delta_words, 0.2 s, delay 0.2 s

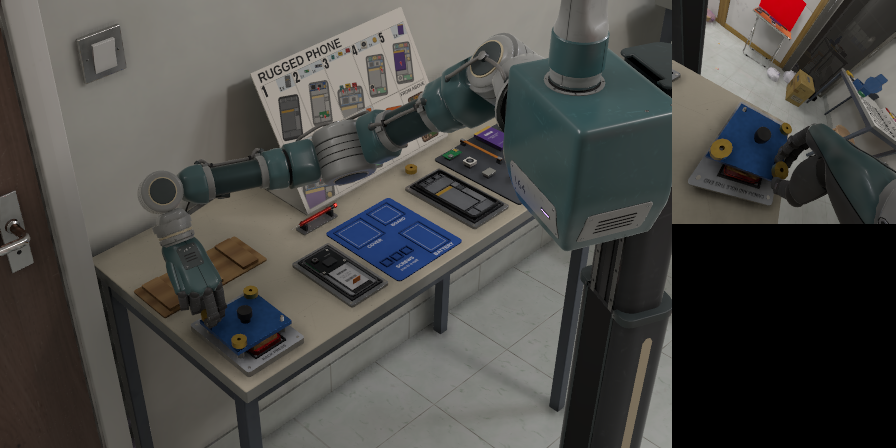R -244 1149 1298, 1 100 1, 53 0 -85, 18, tips 14 28 124, 24 61 126, 6 62 125, -10 43 56, -22 42 51. Base. Camera 1205, -1 60 80, 100 2 0

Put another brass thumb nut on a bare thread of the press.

R down 1 cw 40 tipleft 1 close 15t502512497i500494498m500496499r500500500l500500500 B500500500
